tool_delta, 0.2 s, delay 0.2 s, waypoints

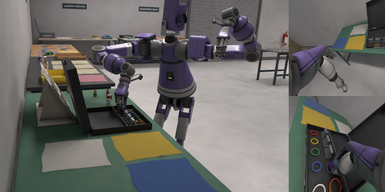R -107 499 1532, 0 100 1, -33 1 -94, 25, tips 15 26 124, 24 67 125, 6 66 125, -10 43 56. L 395 173 1470, 0 100 0, 41 0 91, 96, tips 15 12 123, 21 -106 124, 4 -106 125, -13 -107 122. Base. Camera 556, 1 27 96, 100 -3 0

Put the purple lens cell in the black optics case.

R500500508500500500485t500509498i499496499m500495498r500499500 L500500499500500500500 B500500500
